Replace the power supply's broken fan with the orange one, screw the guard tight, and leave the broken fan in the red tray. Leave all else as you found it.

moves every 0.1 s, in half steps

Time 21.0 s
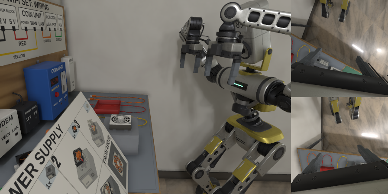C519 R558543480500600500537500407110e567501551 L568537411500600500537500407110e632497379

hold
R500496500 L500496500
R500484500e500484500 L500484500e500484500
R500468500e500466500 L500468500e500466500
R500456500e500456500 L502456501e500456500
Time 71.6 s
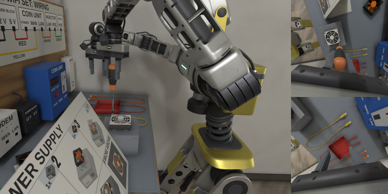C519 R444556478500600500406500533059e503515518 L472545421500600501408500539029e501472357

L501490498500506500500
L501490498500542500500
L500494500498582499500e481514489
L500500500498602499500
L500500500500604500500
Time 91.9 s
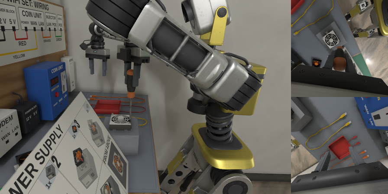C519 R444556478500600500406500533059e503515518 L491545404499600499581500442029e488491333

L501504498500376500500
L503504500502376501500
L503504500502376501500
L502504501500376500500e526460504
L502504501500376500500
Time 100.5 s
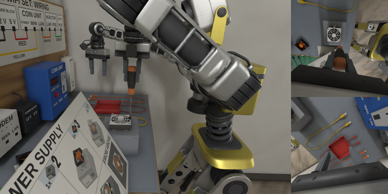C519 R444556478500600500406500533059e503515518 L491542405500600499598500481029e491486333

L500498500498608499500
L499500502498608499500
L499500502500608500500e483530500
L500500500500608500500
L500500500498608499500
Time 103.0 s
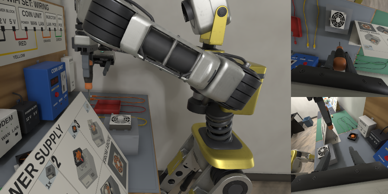C519 R451546442493548413400500509059e516530527 L453539405499600498501498400029e484497341

R514482422430484504500
R514482429434486502500
R509490457458492500500
R503496485
R500498500497500500500 L500498500
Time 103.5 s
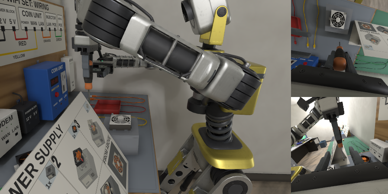C519 R453543428501507400400500499059e513542523 L453539405499600498501498400029e484497341

R500500500
hold
R499502504506500499500 L506500499500504500500
R495512528527504500500 L530498499500520500500
R488522555553512498500 L559498500500538500500
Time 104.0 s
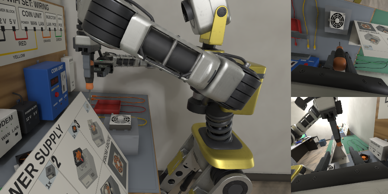C519 R453544430500514401400500500059e513540524 L455539405499600498495498400029e484497340

R484526570566516498500 L590496501502558501500
R484526574570516496500 L610494500503572500500
R481526578569516493500 L620494500501578498500
R482526580569516490500 L615498501501574498500e505496486
R485524580568516487500 L588506501501556498500
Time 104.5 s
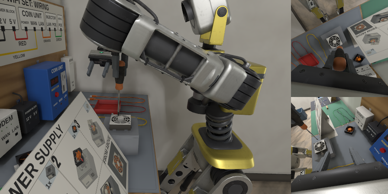C519 R448550450489569428401500515059e515527527 L483538405497600501438499422029e485496333

R486522581568516487500 L556514501500536497500
R486520581569514486500e471458479 L527524500500518497500
R488518582568514485500 L509528501
R489514583566514481500 L500518500
R491514577561514480500
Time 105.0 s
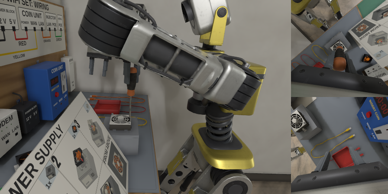C519 R445555472495598482404500529059e507517521 L491544405498600501426500433029e484499333

R495508548539510486500 L500500500500500500500
R500504514516502494500
hold
hold
R500500500500500500500
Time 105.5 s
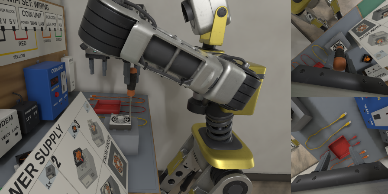C519 R444556479500600500406500533059e503515518 L491544405498600501426500433029e484499333

R500500500
L500502500
L500506500
L500508500
L500508500
L500508500500474500500
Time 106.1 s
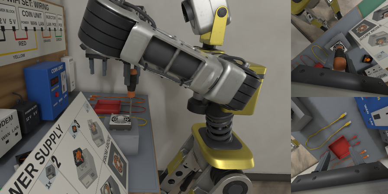C519 R444556478500600500406500533059e503515518 L491545405499600501427500432029e484500333

L498506499502426501500e510478497
L498506499502392501500
L498504499500380503500e518462498
L498504499499376502500
L498504499500376500500
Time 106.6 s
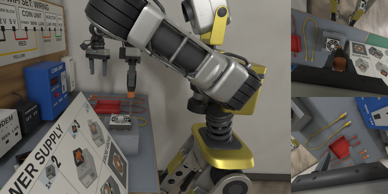C519 R444556479500600500406500533059e503515518 L491545405498600499517500402029e488492333

L500504497499378502500e522462501
L500504497499378502500
L501504498499376502500e526458504
L501504498499376502500
L501504498499376502500
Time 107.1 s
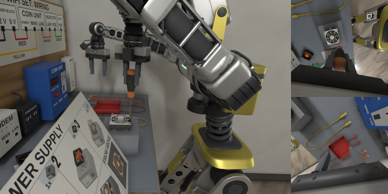C519 R444556478500600500406500533059e503515518 L491545404500600498596500472029e494482334

L501504498500376500500e530460509
L501504498500378500500
L503504500499378502500
L503504500499376502500e538460515
L503504500500376500500
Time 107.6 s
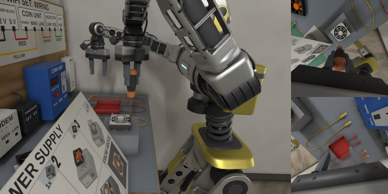C519 R444556479500600500406500533059e503515518 L491545404502600499567500575029e502472336

L503504500500378500500e544460521
L502504501500378500500
L502504501498376499500
L502504501500376500500
L502504501500376500500e527482517
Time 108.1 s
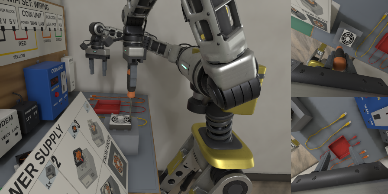C519 R444556479500600500406500533059e503515518 L491545404502600501462499593029e514462342

L500504503500378500500e507496505
L499504502500404500500e502500501
L500504500500450500500
hold
hold
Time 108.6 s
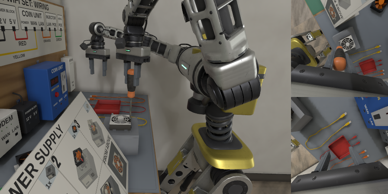C519 R444556479500600500406500533059e503515518 L491545405501600502419500559029e516461342

hold
L500494500
L500484500500508500500e486510485
L500484500500542500500e465524473
L500492500501580498500
L500498500500602497500
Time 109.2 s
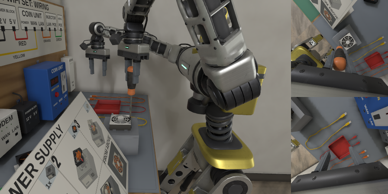C519 R444556478500600500406500533059e503515518 L491542405502600502440500580029e510466338

L500498500500608500500
L500498500500610500500
L500500500500610500500
L500500500500608500500e469532492
L498498499500608500500
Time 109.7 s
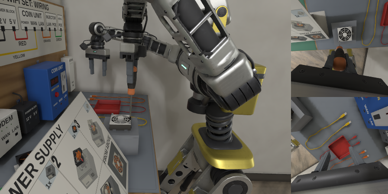C519 R444556478500600500406500533059e503515518 L491542405502600499535500594029e499475334

L498498499500610500500
L500500500500610500500e472532497
L500500500498610499500
L500500500498610499500
L500500500501608498500e478534499
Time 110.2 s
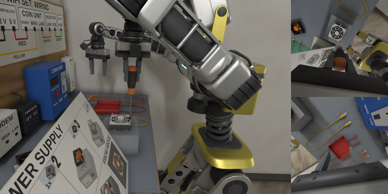C519 R444556479500600500406500533059e503515518 L491542404500600497598500520029e492484334

L500498500501608498500e488520499
L500498500500608500500
L499500502500610500500
L498500499498610499500e483528503
L500500500498608499500
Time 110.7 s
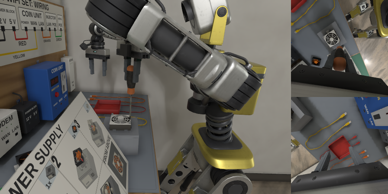C519 R444556478500600500406500533059e503515518 L491542404499600498570500429029e488492333

L502500501500608500500
L500502500500608500500
L498502499500606500500e487528501
L499502502500604500500
L500502503500600500500
